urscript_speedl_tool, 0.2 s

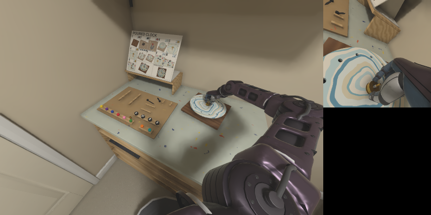R 306 469 535, 0 100 -1, -36 0 93, 11, tips 8 23 105, 16 54 105, 6 38 58, -9 35 52, -18 34 47. Base. Head -34 44. Camera 530, 0 69 72, 100 0 0

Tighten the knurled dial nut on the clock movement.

speedl(in_tool([0.000, 0.000, 0.000, 0.00, 0.00, 0.00]), a=5)
rq_move(255)
set_thumb([0.000, 0.000, 0.000])
set_index([0.000, 0.000, 0.000])
set_middle([0.000, 0.000, 0.000])
set_ring([0.000, 0.000, 0.000])
set_little([0.000, 0.000, 0.000])
set_base([0.000, 0.000, 0.00])
set_head([0.00, 0.00])
